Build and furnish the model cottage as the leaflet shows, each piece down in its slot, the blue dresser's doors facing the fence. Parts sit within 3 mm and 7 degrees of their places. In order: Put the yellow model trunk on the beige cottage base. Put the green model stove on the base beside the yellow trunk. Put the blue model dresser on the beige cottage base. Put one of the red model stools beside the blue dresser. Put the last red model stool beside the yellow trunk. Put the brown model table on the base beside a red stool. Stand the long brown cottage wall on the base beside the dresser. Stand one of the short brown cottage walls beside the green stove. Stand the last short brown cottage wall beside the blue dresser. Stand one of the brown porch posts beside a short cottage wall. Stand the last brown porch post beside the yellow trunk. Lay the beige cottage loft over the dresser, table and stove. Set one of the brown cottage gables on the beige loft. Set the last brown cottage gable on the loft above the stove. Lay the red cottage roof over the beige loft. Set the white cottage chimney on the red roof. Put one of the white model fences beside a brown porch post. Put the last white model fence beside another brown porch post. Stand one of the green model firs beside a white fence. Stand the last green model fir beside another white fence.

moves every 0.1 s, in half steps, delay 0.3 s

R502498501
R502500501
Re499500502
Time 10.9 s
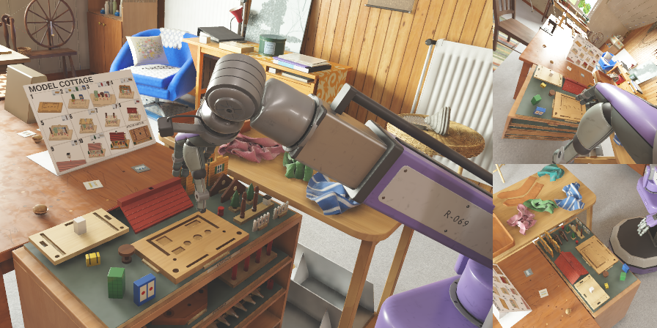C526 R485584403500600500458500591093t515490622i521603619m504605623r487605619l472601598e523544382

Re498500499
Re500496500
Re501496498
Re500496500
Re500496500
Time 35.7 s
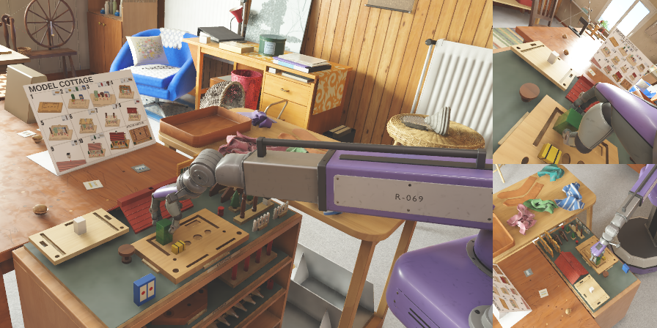C526 R465650471497600500424498565037t514521622i524573623m506574623r492530575l482532566e512595445

R497482398499504497500
R496494386499506497500
R495496380499506497500
R496498386499504497500
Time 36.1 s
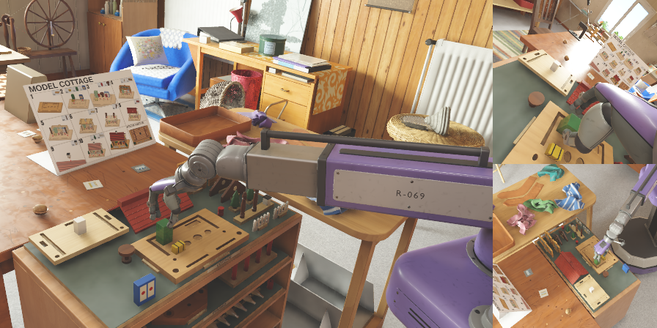C526 R464642463497600500424498565037t514521622i524573623m506574623r492531578l482533570e513589438

R496498397499504497500
R497504413
R496512424
R498522447
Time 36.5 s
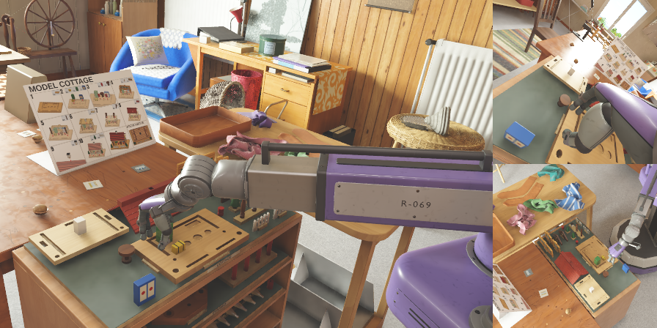C526 R463641440499600500427499568037t514521622i524573623m506574623r492532578l482533570e511588418

R500528471
R501524488
R502512497
hold
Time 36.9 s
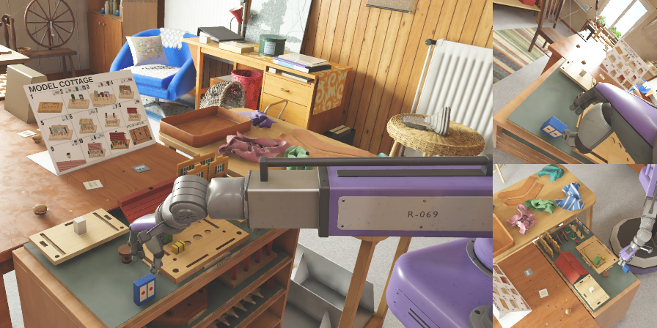C526 R462644425500600500428500569037t514521622i524573623m506574623r492532578l482533570e510590406

hold
hold
hold
hold
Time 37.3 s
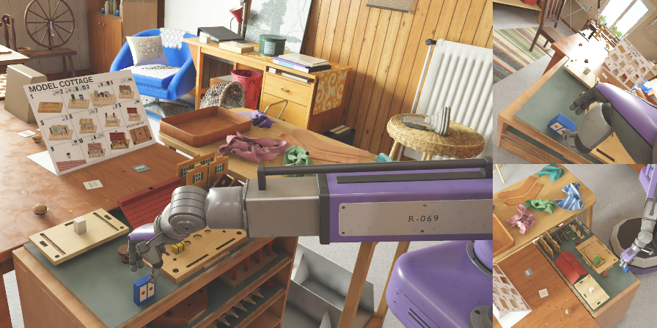C526 R462647423500600500428500569037t514521622i524573623m506574623r492532578l482533570e510592404

hold
R502504501500502500500t501503500i500496500m500496500
R502510501t501504500i500495500m500495500
R502520501t500504500i500494500m500495500
R502528501t500504501m500496500
R500528500m500498500
R500522500t500503499i500498499m500497499
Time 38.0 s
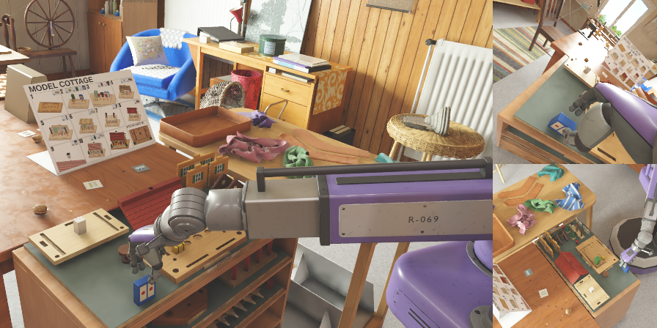C526 R462649423500600500428500570030t515524622i524569623m506570623r492532578l482533570e510593404

R502512501t500502500i500501500m500499500
R502504501t500501500i500501500
Rm500501500
hold
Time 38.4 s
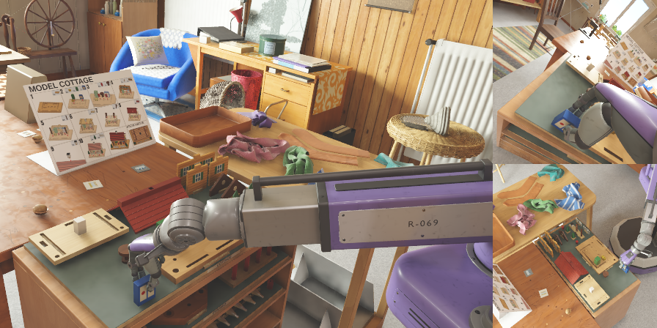C526 R462654423500600500428500570023t515528622i524566623m506566623r492532578l482533570e509598404

R503498499
Rt500504500i500497500m500496500
Rt500506500i500496500
Ri500495500m500496500
Rt500505499i500495499m500496500
Rt500500499i500495499m499500500
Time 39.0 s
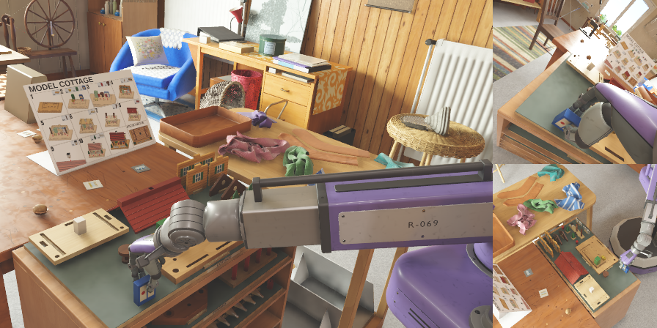C526 R462655423500600500428500570021t515530622i524566623m506565623r492532578l482533570e510598404

Rt500504498i500499499m500498499
Rt501511496i499497499m500496498r500499496l501499498
Rt502517494i499495499m500493497l501499496
R502488501i499493499r500499496l502499496
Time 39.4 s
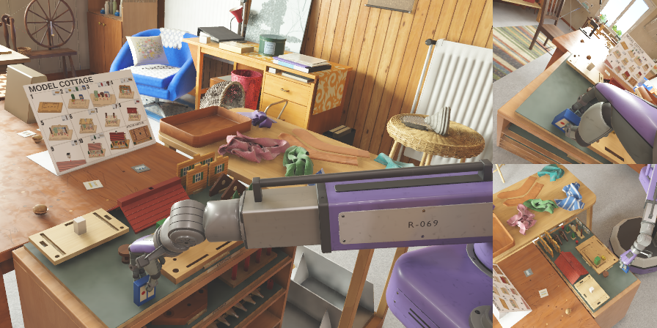C526 R462655423500600500428500570016t515531622i524562623m506563623r492532578l482533570e510598404

R502470504t501514495r500499496l502500496
R511450515r500499496l502500496
R525436534r500499496l501499496
R538440561500498500500r500499496l501499496
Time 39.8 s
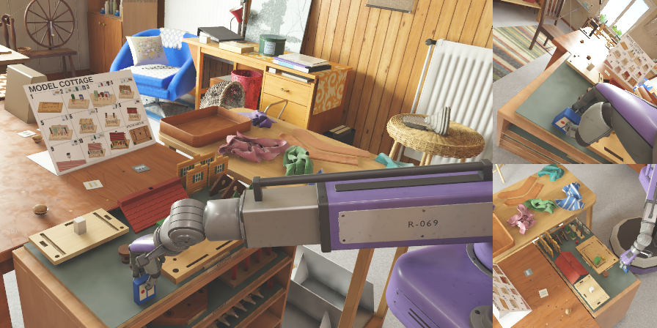C526 R462653423500600500428500569013t515534621i524563623m506563623r492531575l483532566e510598404

R549458587r500499496l500499496
R553478607500498500500
R551488613500498500500t502513495m499493497r500499496l500500497
R545492618500496500500r500499496
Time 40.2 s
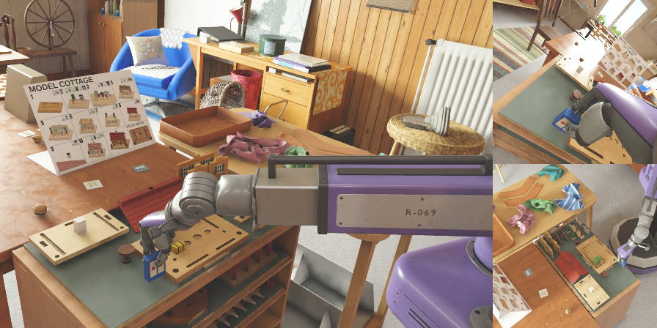C526 R467642432500600500428500569013t515534621i524563623m506563623r492529570l484531561e514589410

R537494618
R531494621503496499500
R524494621r500501497
R516494618502496501500
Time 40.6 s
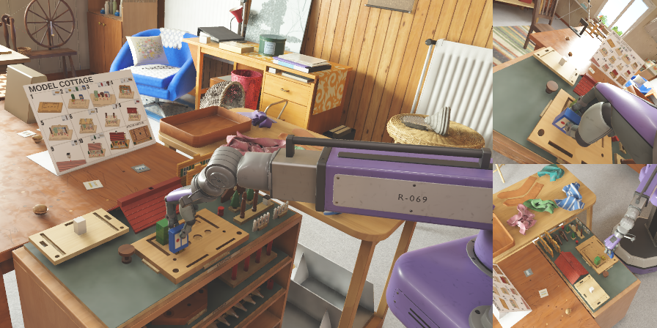C526 R477640454500600499426501567013t515534621i524563623m506563622r492528566l483530558e523586428

R509498611
R504508593
R502524572
R500534549
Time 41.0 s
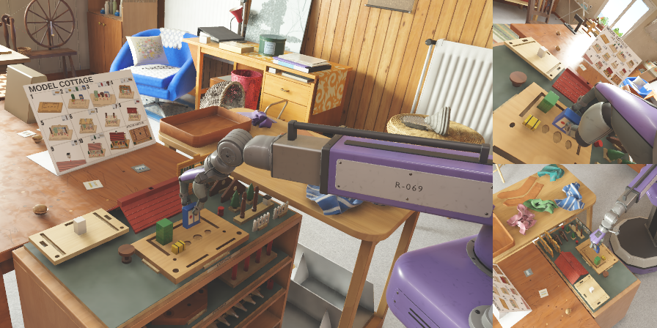C526 R481640478500600499424500565013t515534621i524563623m506562622r492529564l483531557e526586448

R500538524
R502528508
R502512501
R503502499
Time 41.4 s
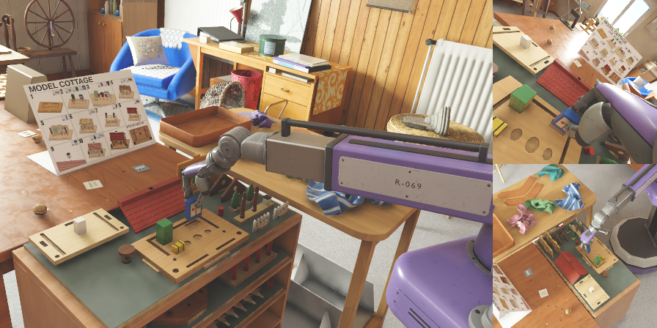C526 R480645491500600499424500565013t515534621i524563623m506562622r492529564l483531557e525590462

hold
R503498499
hold
hold
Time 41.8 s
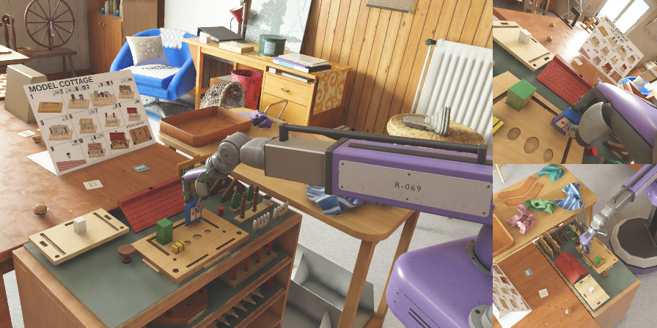C526 R481648492500600500424500565013t515534621i524563623m506562622r492529564l483531557e525593463

hold
Rt501512496i498492498m500493497
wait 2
R503500499501498503500
R504502501501496506500
R506504499502494508500
R506506499502494508500
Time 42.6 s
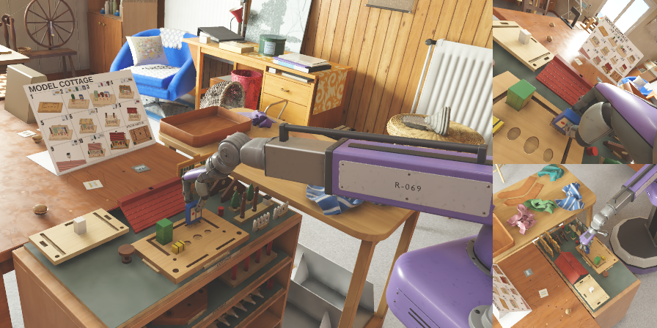C526 R481648492500600500424500565013t515534622i523562623m506562622r492529564l483531557e525593463

R504506498
R503506499
R500508500
R500510500
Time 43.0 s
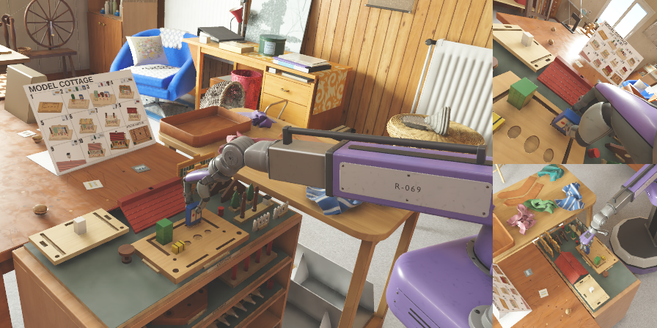C526 R481649492495600501422496563013t515534622i523562623m506562622r492529564l483531557e528595463

hold
R503502499
hold
hold
